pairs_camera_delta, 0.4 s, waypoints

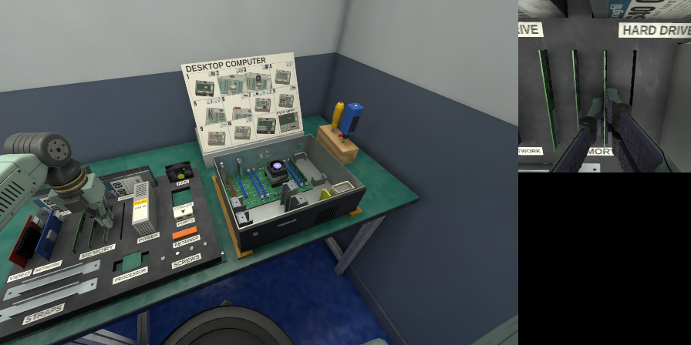R -430 132 573, 0 72 70, 93 -25 26, 2. Base. Camera 513, 0 -72 -69

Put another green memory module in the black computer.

position x=+3 y=-33 z=-30 grip=-2 | base forward=+0 left=+0 turn_left=+0.0
